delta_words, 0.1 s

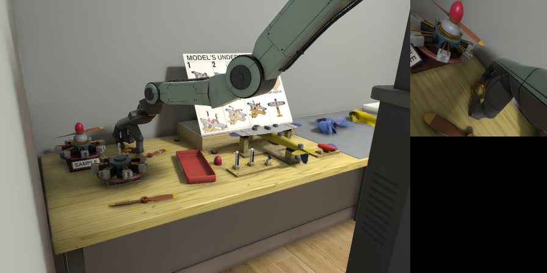R -264 396 1026, -5 100 3, -80 -6 60, 26, tips 22 25 129, 22 86 130, 8 53 87, -13 49 77. Camera 1196, 1 31 95, 100 -2 0

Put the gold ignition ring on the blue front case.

R up 1 near 1 close 15t500503499i501496499m500500498r500500498
